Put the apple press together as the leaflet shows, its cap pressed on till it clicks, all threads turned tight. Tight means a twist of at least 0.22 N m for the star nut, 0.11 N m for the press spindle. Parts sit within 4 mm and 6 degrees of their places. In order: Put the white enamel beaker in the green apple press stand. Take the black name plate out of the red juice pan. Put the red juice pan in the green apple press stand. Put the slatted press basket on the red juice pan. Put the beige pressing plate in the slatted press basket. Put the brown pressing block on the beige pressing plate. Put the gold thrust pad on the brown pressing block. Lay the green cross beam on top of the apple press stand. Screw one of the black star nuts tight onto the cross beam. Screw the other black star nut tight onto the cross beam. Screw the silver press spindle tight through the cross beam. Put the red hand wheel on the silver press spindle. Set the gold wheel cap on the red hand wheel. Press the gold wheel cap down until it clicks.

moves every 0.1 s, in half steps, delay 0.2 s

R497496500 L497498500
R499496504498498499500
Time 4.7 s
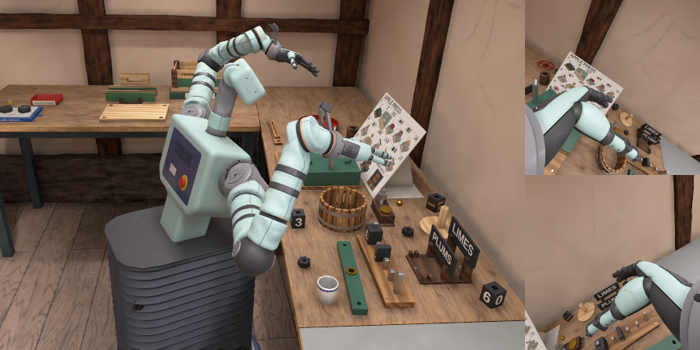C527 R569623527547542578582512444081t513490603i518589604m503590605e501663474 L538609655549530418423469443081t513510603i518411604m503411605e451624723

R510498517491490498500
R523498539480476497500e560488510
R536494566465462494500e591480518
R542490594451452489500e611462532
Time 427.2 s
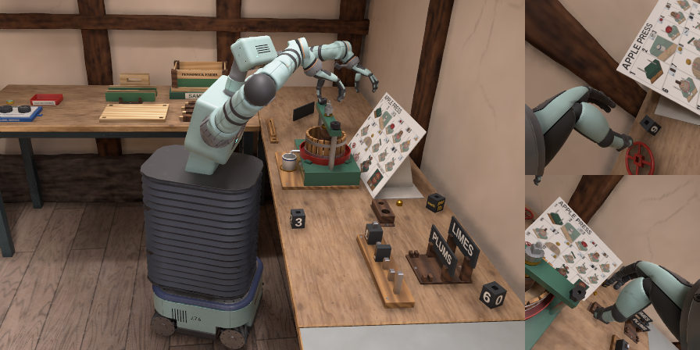C527 R560635654514599501599486504048t513509604i518570605m503569605e500606588 L616664774517598492410519539057t513495605i517426605m503426605e522645815

R480506396499498492500 L508512509503498502500
R480508396499500492500 L512516511
R481506398500500493500 L522530521502498504500
R481506398500500493500 L532546531504496508500
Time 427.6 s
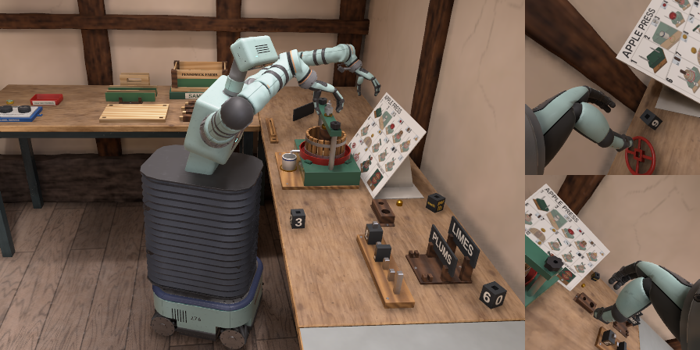C527 R557637631521598501598479505048t513509604i518570605m503569605e485618572 L619668777515599493409516538058t513496605i517425605m503426605e525649814

R482506397499500492500 L540560537506496509500
R482508397499498492500 L543566539506496509500
R481506401502498491500 L541574538504496511500
R480506406502500491500 L540578537506496509500
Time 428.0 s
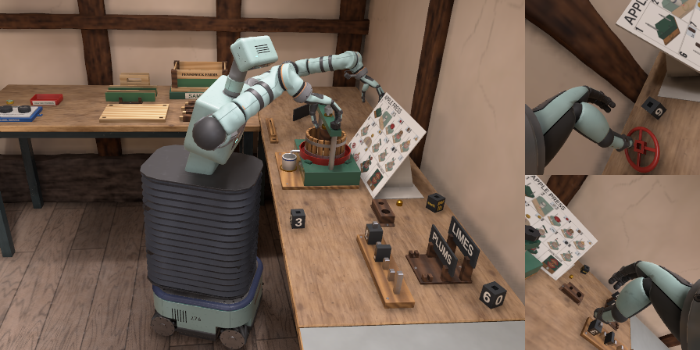C527 R553639605528596501596472506048t513509604i518570605m503569605e462632562 L628682786507600496407508536058t513496605i517425605m503426605e534658810

R484506418498500493500 L533584532507496508500
R488502436499500494500 L527582525504496505500
R491500461500500497500 L515568516502498504500
R496498482 L507548508
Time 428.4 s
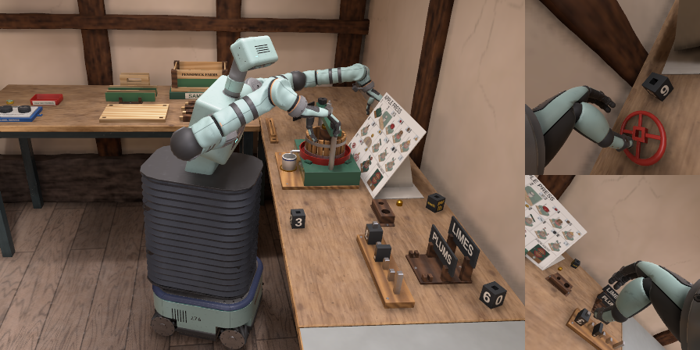C527 R550640588533594502594467506048t513509604i518570605m503569605e452638562 L635699792501600499406501534058t513496605i517425605m503426605e540665805

L500524503
hold
hold
hold
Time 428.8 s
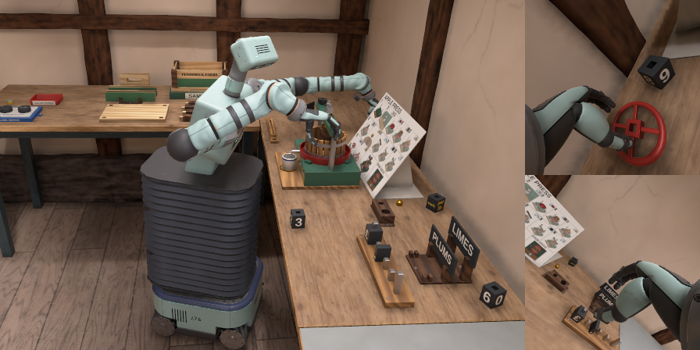C527 R550641585534594502594466506048t513509604i518570605m503569605e449639563 L637708794500600500406500534058t513496605i517425605m503426605e543670802

hold
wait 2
L500496500
hold
L497496500
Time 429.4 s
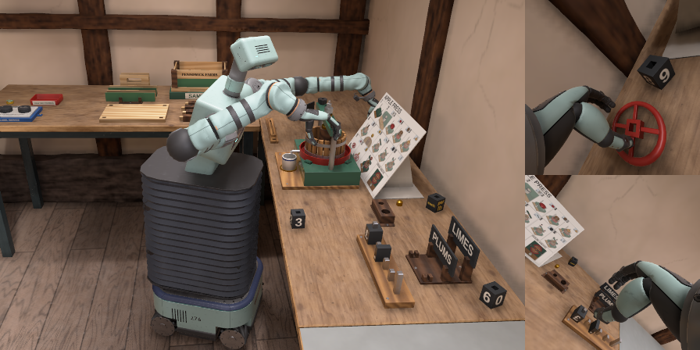C527 R550641585534594502594466506048t513509604i518570605m503569605e449639563 L637708794500600500406500534058t513496605i517425605m503426605e543670802

hold
hold
L495510496
L492524494501498498500
L492534497
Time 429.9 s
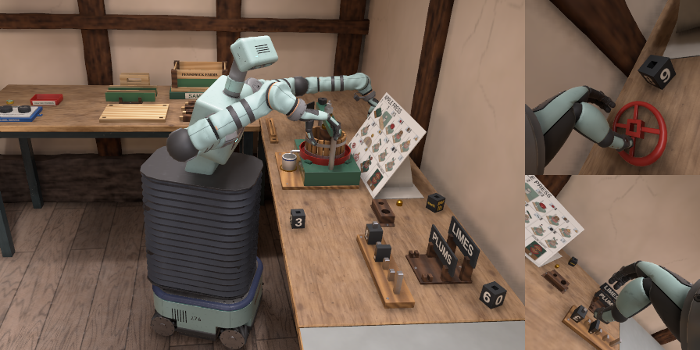C527 R550640585534594502594466506048t513509604i518570605m503569605e449639563 L637709794500600500406500534058t513496605i517425605m503426605e543670802

L496538499
L497532500
L497524500
R497498500 L497510500
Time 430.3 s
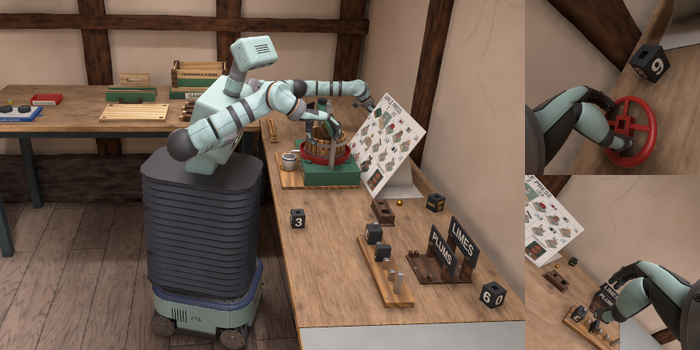C527 R550640585534594502594466506048t513509604i518570605m503569605e449639563 L636717793500600500406500533058t513496605i517425605m503426605e541673803

Lm500499500
hold
hold
L498498499t500496500i500504500m500505500
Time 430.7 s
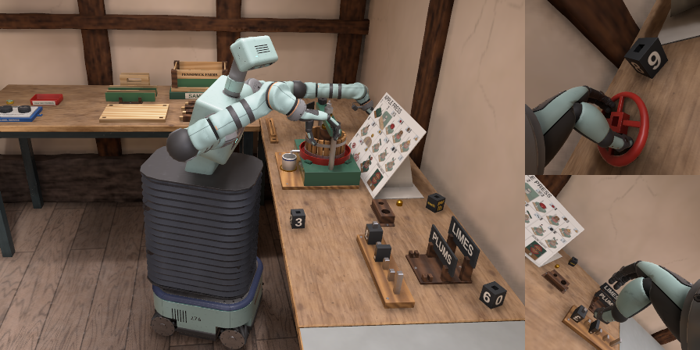C527 R549641585534594502594466506048t513509604i518570605m503569605e449639563 L636719793500600500406500533057t513496605i517425605m503426605e541675802

hold
Lt500496500i500504500m500505500
Lt500496500i500504500m500505500
Lt500496500i500505500m500505500
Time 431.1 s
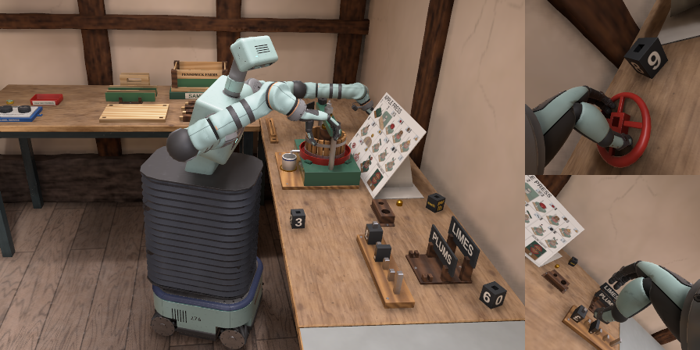C527 R550641585534594502594466506048t513509604i518570605m503569605e449639563 L636719793500600500406500533051t513493605i517429605m504430605e541675802

Lt500496500i500505500m500505500
Lt500496500i500505500m500505500
Lt500501500i500505500m500505500
Li500505500m500505500
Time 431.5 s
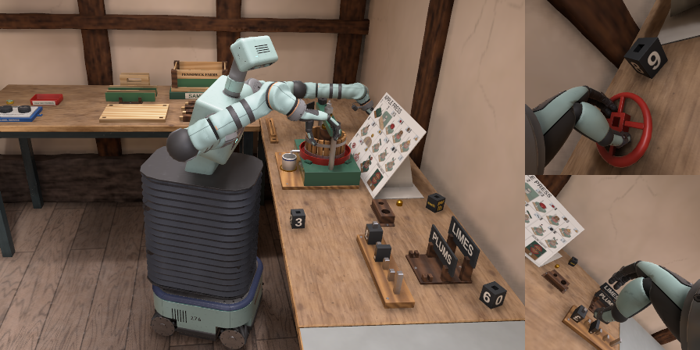C527 R550641585534594502594466506048t513509604i518570605m503569605e449639563 L636719793500600500406500533042t513489605i517434605m504436605e541675802

Li500506500m500505500
Li500506500m500505500
Li500506500m500500499
Lm500498500
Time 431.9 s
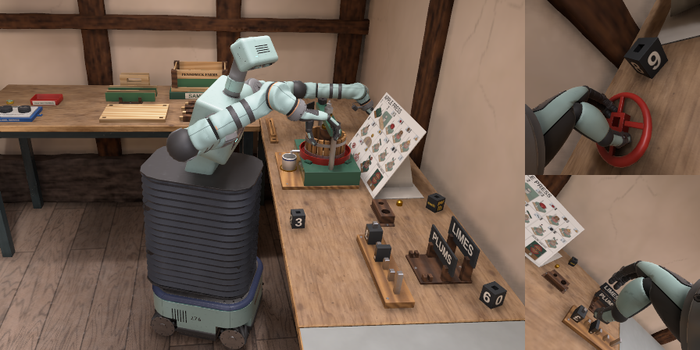C527 R550641585534594502594466506048t513509604i518570605m503569605e449639563 L636719793500600500406500533037t513490605i517440606m504442605e541675802

Lt500491499i500504499m500502499
Lt501485498i500506498m500505499
Lt500488498i500504498
Lt500491499i500505498m500504499
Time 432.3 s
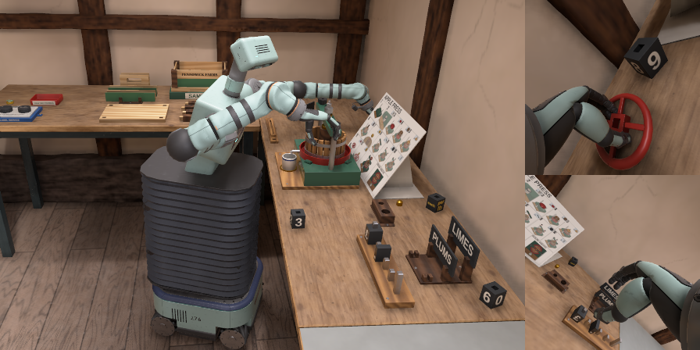C527 R550641585534594502594466506048t513509604i518570605m503569605e449639563 L636719793500600500406500533030t513487604i518445605m504443605e541675802

Lt500490498i500506498m500505498
Lt500489498i500507498
Lt500487498i499508498m500508498
hold
L496484499
L497466500
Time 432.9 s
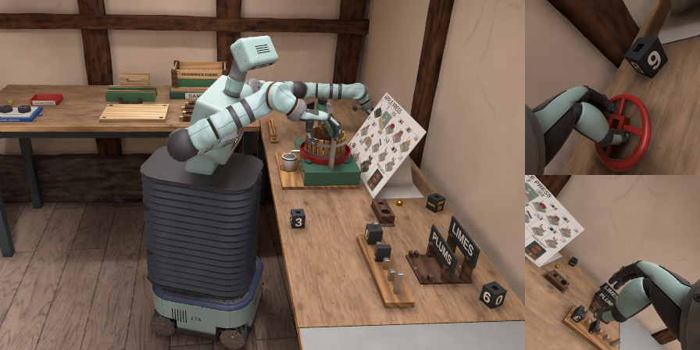C527 R550641585534594502594466506048t513509604i518570605m503569605e449639563 L636719793500600500406500533028t513486604i517446605m503444605e541675802

L497440500
L497412498
L495398496t500484497i500508498
L494392495t501482496i500509497m501508497
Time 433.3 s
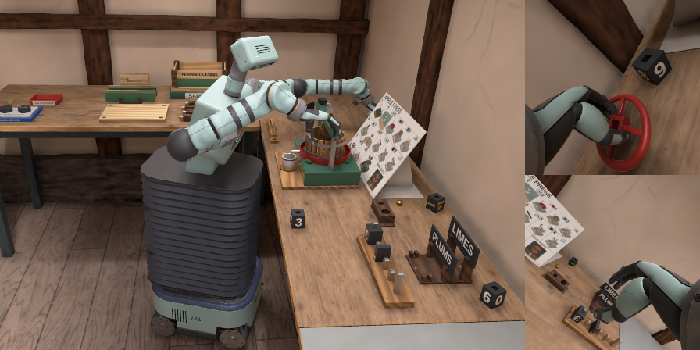C527 R550641585534594502594466506048t513509604i518570605m503569605e449639563 L636708793500600500406500533028t513486604i517447604m503445605e541670803

L492392491500502500500t501480496i500511497
L490392487500504500500
L485394484500504500500
L481396478500504500500
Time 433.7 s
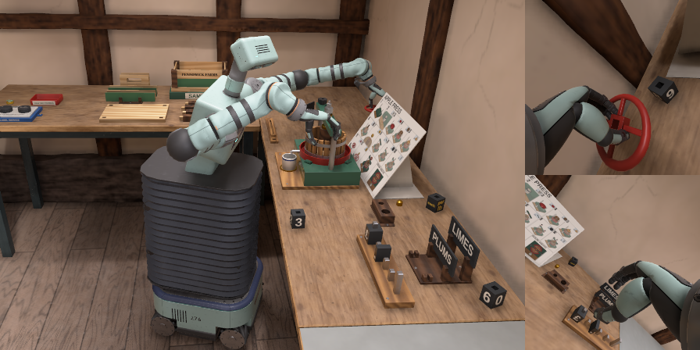C527 R550641585534594502594466506048t513509604i518570605m503569605e449639563 L635688792500600500406500534027t513485604i518447605m503445605e542662803

L477398471500506500500
L473402465500508500500
L468408459500510500500
L463414450500512500500e504464488
